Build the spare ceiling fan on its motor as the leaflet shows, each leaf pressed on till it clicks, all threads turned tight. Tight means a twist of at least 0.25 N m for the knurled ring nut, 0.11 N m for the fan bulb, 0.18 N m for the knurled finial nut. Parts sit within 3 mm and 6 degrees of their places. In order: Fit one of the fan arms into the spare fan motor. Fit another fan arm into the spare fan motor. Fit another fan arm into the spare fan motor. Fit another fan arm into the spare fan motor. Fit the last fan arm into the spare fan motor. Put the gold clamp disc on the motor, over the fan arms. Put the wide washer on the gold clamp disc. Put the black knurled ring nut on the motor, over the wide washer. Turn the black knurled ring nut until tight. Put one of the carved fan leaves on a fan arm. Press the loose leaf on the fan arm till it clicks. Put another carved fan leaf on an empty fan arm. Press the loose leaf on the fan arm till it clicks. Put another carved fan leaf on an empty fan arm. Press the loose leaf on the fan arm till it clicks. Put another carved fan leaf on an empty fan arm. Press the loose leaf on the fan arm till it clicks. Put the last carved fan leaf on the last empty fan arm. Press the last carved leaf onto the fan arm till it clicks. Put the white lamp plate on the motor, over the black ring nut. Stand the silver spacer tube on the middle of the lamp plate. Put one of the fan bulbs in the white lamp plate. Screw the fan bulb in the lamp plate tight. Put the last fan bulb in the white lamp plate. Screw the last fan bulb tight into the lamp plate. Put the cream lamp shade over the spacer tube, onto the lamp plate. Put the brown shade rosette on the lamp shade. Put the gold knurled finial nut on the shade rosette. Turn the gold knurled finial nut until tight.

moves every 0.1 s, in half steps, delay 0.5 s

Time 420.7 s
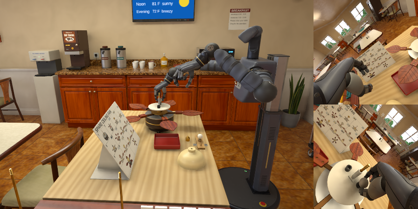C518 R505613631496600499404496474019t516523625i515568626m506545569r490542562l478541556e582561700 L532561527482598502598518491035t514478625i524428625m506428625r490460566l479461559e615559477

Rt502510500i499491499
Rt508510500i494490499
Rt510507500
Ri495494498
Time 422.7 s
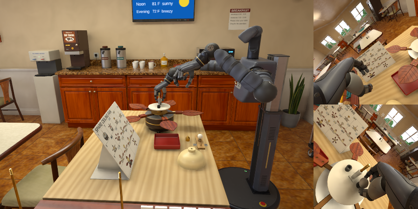C518 R505613631496600499404496474020t516523624i514570626m506545569r490542562l478541556e582561700 L532561527482598502598518491035t514478625i524428625m506428625r490460566l479461559e615559477

Rt506511499i495490498
Rt509511499i494490497
Rt510506500i495493498
Rt510504500i495494498
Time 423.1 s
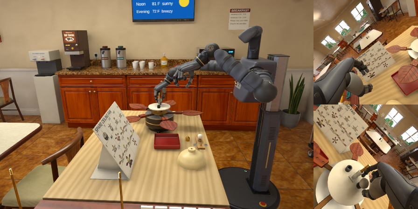C518 R505613631496600499404496474017t501525625i530568626m506545569r490542562l478541556e582561700 L532561527482598502598518491035t514478625i524428625m506428625r490460566l479461559e616559477

Rt511504500i494494498
Rt512505499i493495498
Rt513506498i492495497
Rt513507498i492494497
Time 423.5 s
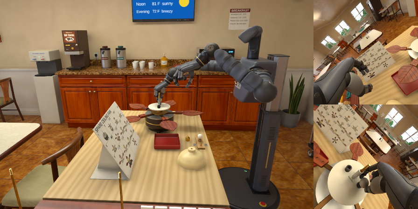C518 R505613631496600499404496474003t498534624i531560626m506545569r490542562l478541556e582561700 L532561527482598502598518491035t514478625i524428625m506428625r490460566l479461559e616559477

Rt512509497i492493497
Rt511510498i494492498
Rt509511497
Rt504500500i497502500
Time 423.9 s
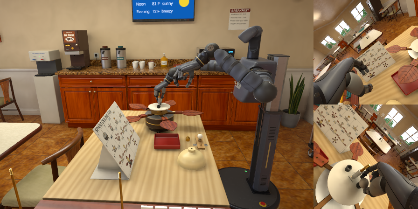C518 R505613631496600499404496474010t502529625i528562626m506545569r490542562l478541556e582561700 L532561527482598502598518491035t514478625i524428625m506428625r490460566l479461559e615559477

Rt502497500i498505500
Rt501497500i499505500
Rt495498500i505503500
Rt487502500i513498500
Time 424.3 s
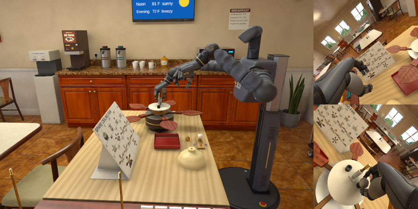C518 R505613631496600499404496474016t513525625i517566626m506545569r490542562l478541556e582561700 L532561527482598502598518491035t514478625i524428625m506428625r490460566l479461559e615559477

Rt482507500i517493500
Rt485509499i514492500
Rt494509499i505492499
Rt503510500i497491499
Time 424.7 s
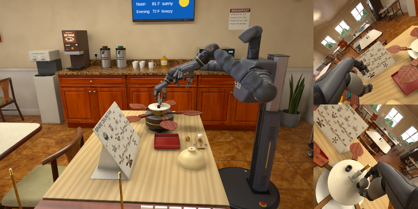C518 R505613631496600499404496474021t516522625i514571626m506545569r490542562l478541556e582561700 L532561527482598502598518491035t514478625i524428625m506428625r490460566l479461559e616559477

Rt508511500i493489498
Rt510507500i495493498
hold
Rt509504500i495494498
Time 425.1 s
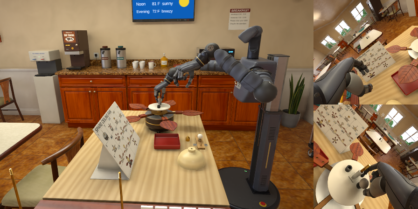C518 R505613631496600499404496474013t498527625i532566626m506545569r490542562l478541556e582561700 L532561527482598502598518491035t514478625i524428625m506428625r490460566l479461559e616559477

Rt509504499i495495498
Rt510505499i494495498
Rt510506498i494495497
Rt510507498i494494497
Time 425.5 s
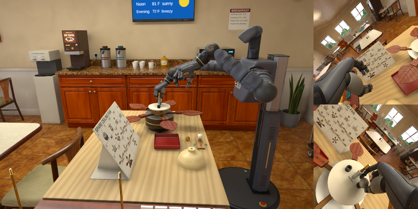C518 R505613631496600498404495474004t499534625i531560626m506545569r490542562l478541556e582561700 L532561527482598502598518491035t514478625i524428625m506428625r490460566l479461559e616559477

R500500500t510508498i494494498
Rt509509498
Rt504500500i498502500
Rt503497500i500504500
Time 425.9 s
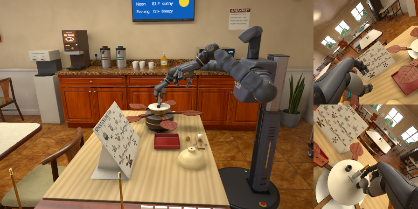C518 R505613631496600499404496474009t503530625i527562626m506545569r490542562l478541556e582561700 L532561527482598502598518491035t514478625i524428625m506428625r490460566l479461559e616559477

Rt502496500i500506500
Rt499498500i503503500
Rt493502500i507499500
Rt489506500i510495500
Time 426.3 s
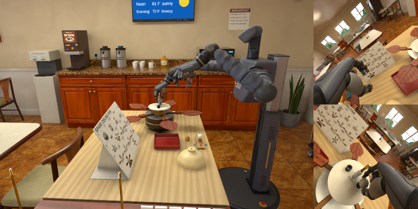C518 R505613631496600499404496473014t507526625i521565626m506545569r490542562l478541556e582561700 L532561527482598502598518491035t514478625i524428625m506428625r490460566l479461559e616559477

Rt489508500i510493500
Rt495508500i505493500
Rt502509500i499492499
Rt507510500i494490498
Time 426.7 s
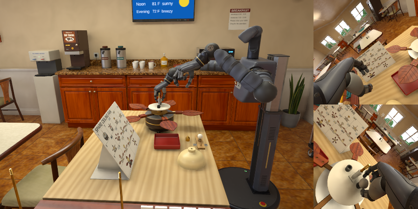C518 R504613631496600498404496474021t509522625i522571626m506545569r490542562l478541556e582561700 L532561527482598502598518491035t514478625i524428625m506428625r490460566l479461559e616559477

Rt509510499i494490497
Rt509506500i495493498
hold
Rt508504500
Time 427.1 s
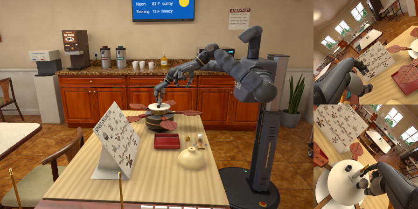C518 R504613631496600499404496474010t496529625i534564626m506545569r490542562l478541556e582561700 L532561527482598502598518491035t514478625i524428625m506428625r490460566l479461559e616559477

Ri496494498
R500500500
Rt508505500i495495498
Rt509505500
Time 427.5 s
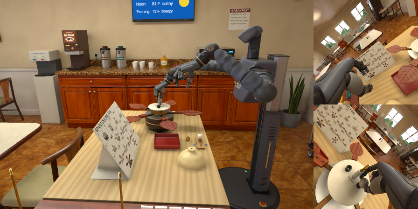C518 R504613631496600499404495474003t500534624i531560626m506545569r490542562l478541556e582561700 L532561527482598502598518491035t514478625i524428625m506428625r490460566l479461559e616559477

hold
hold
Rt501498500i502502500
Rt499496500i503505500
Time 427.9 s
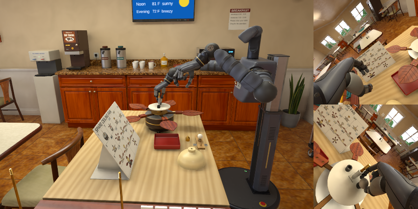C518 R504613631496600499404496473005t500533624i530560626m506545569r490542562l478541556e582561700 L532561527482598502598518491035t514478625i524428625m506428625r490460566l479461559e616559477

Ri504504500
R501500498t498499500i503502500
Rt498501500i503499500
Rt497503500i503497500
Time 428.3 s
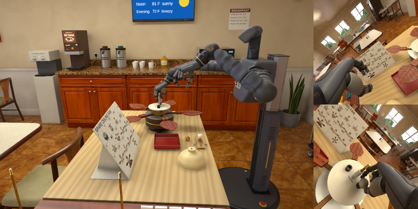C518 R504613631496600498404496473007t500531624i528562626m506545569r490542562l478541556e582561700 L532561527482598502598518491035t514478625i524428625m506428625r490460566l479461559e616559477

Rt499503500i501497500
Rt502505500i498495499
Rt506508500i494492498
Rt509510500i494490498
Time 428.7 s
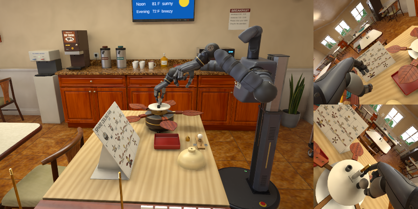C518 R504613631496600499404495474012t498528624i532566626m506545569r490542562l478541556e582561700 L532561527482598502598518491035t514478625i524428625m506428625r490460566l479461559e616559477

Rt510506501i495493499
hold
Ri496494498
hold
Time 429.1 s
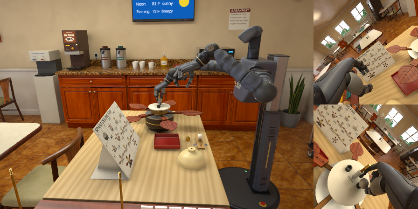C518 R504613631496600499404496474006t497532624i533561625m506545569r490542562l478541556e582561700 L532561527482598502598518491035t514478625i524428625m506428625r490460566l479461559e616559477

Ri496494498
hold
hold
hold
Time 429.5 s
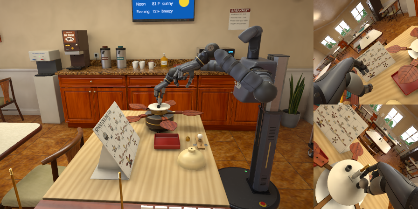C518 R505613631496600498404495473006t499532625i530560626m506545569r490542562l478541556e582561700 L532561527482598502598518491035t514478625i524428625m506428625r490460566l479461559e615559477

hold
Rt506508499i497493498
Rt501503499i500498499
Rt497499500i503503500
Rt497497500i503504500
Rt502495500i499507500
Rt509493500i492508500
Rt515492500i487507500
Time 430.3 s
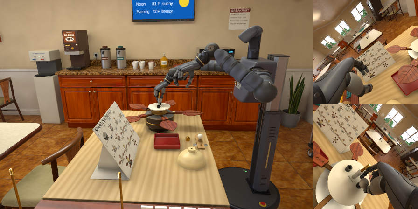C518 R505613631496600498404495474006t500532625i530560626m506545569r490542562l478541556e582561700 L532561527482598502598518491035t514478625i524428625m506428625r490460566l479461559e616559477

Rt514494499i487504500
Rt499501500i500499500m500500501
Rt503500500i497501500m500499504r500499503l500500501
Ri496501500m500499504r500498504l500500502
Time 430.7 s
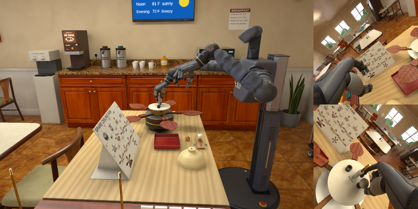C518 R504614631496600499404496474013t499528625i531566626m506545569r490542562l478541556e582561700 L532561527482598502598518491035t514478625i524428625m506428625r490460566l479461559e616559477

Rt505499499i496502499m500499503r500500501
Rt502496500i499505501m500500506l500499501
Rt501486502i502516502m499504522r500501499
Rt501479501i504523501m498525542r500500501
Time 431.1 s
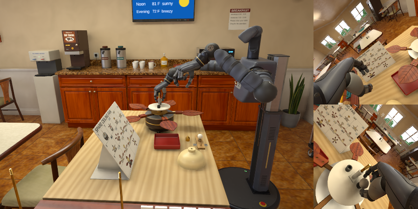C518 R504613631496600499404496474021t510522625i521571626m506545570r490542562l478541556e582561700 L532561527482598502598518491035t514478625i524428625m506428625r490460566l479461559e616559477

Rt501473498i506526497m499548542l501500501
Rt500480497i506517497m500555526
Rt500488497m502532510r500499501l501500501
Rm502516500l500499501
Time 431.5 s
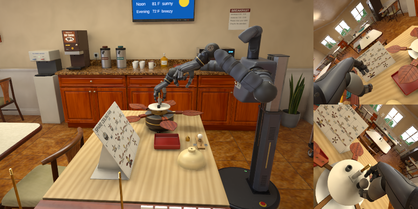C518 R504613631496600499404496474026t514519625i516576626m506543578r490541564l478540558e582561700 L532561527482598502598518491035t514478625i524428625m506428625r490460566l479461559e616559477

Rm501507499r500499501
Rm500506499
Rl501500500
Rt500504502i500498501m500499500
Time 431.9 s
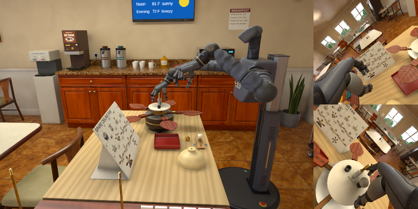C518 R505613631496600499404496474095t515490624i523605624m505596626r490541565l478540559e582561700 L532561527482598502598518491035t514478625i524428625m506428625r490460566l479461559e615559477

R500500500502490496500t500516502i500490501m500490500
R499500502504476493500t500516501i500488500m500488500
R497498501504468493500t500511500i500490499m500488500
R498498499502466496500i500490500m500488500
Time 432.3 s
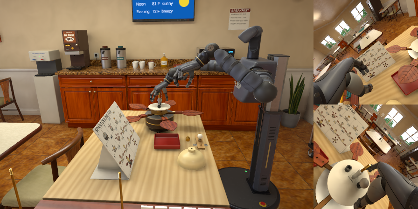C518 R505613631496600499404496474096t515488623i524605625m506606625r490540566l478539560e582561700 L532561527482598502598518491035t514478625i524428625m506428625r490460566l479461559e616559477

R500500500498474499500i500487500m500488500
Rt500502498i500488500m500488500
Rt500509500i500489500m500488500
Rt500511500i500495500m500495500
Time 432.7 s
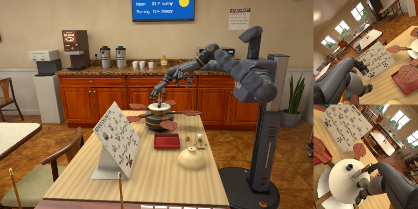C518 R504614631499600500407499463078t515501625i524593625m506595625r490540566l479539560e582561700 L532561527482598502598518491035t514478625i524428625m506428625r490460566l479461559e616559477

Rt500506500i500496500m500495500
Rt500503500i500495500m500495500
Rt500504500i500495500m500495500
Rt500505500i500495500m500495500
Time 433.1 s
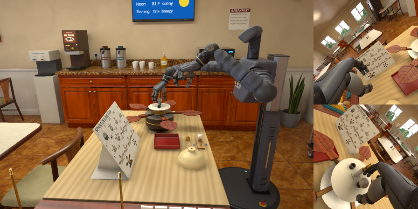C518 R504614631500600500414500449058t515506624i524578625m506580625r490540566l479539560e582563700 L532561527482598502598518491035t514478625i524428625m506428625r490460566l479461559e616559477

Rt500505500i500495500m500495500
Rt500505500i500495500m500495500
Rt500506500i500495500m500495500
Rt500506500i500499500m500495500
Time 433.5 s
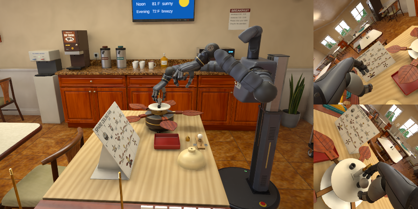C518 R504613631500600500414500450042t515515625i524571625m506572625r490540566l479539560e582563700 L532561527482598502598518491035t514478625i524428625m506428625r490460566l479461559e616559477

Rt500503500i500501500m500495500
Rt500507499i499495499m500497499
Rt501516496i499490497m500493497r500500498l500500498
Rt501521494i499488497m500491495r500500497
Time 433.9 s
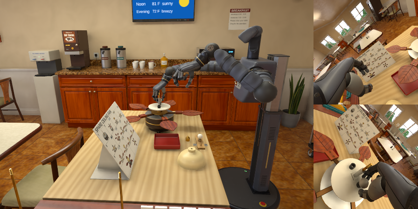C518 R504613631500600500414500450030t515521625i524566626m506566625r490540566l479539560e582563700 L532561527482598502598518491035t514478625i524428625m506428625r490460566l479461559e616559477

Ri499490497r500500497l501500497
R500498500500506500500t502521494i498489497m499490496r500500497
R500498500500516500500r500500497l501501497
R500498500502528501500t502521494i498488497r500500497
R500500500500536500500e496484491
R500500500500542500500t504524493i497487496m500488495r500501497l500500498
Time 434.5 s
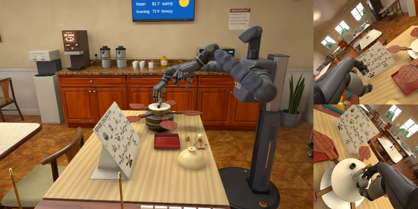C518 R504614631500600500414500450025t515524625i524564625m506563625r490540564l479539558e582563700 L532561527482598502598518491035t514478625i524428625m506428625r490460566l479461559e616559477

R499500502500544500500t506527491i497486495m500487494l500500498
R499500502500544500500t508529491m500486494r500501498l500500498
R499500502500544500500r500501498l500501498
R499500502502544501500t510529491
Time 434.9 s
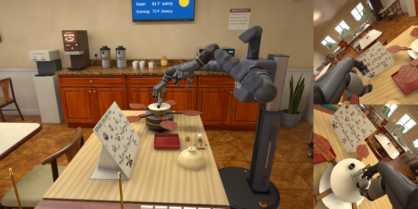C518 R504613631500600500408500460024t514525624i525564626m506563625r490540561l479540555e582562700 L532561527482598502598518491035t514478625i524428625m506428625r490460566l479461559e616559477

R502500501503544499500r499501499e488490467
R502500501501544498500
R500500500500544500500t513529490r500502499l500501500
R500500500500540500500
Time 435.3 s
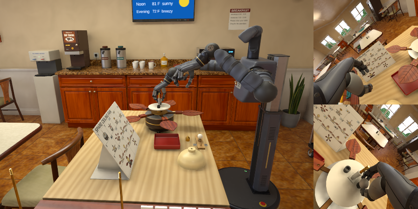C518 R504614631500600499400500490023t511525624i525563626m506563625r490541558l479540553e580560696 L532561527482598502598518491035t514478625i524428625m506428625r490460566l479461559e616559477

R500500500500532500500t517529490i496486495
R500500500500522500500
Rt519528490i496485495
hold
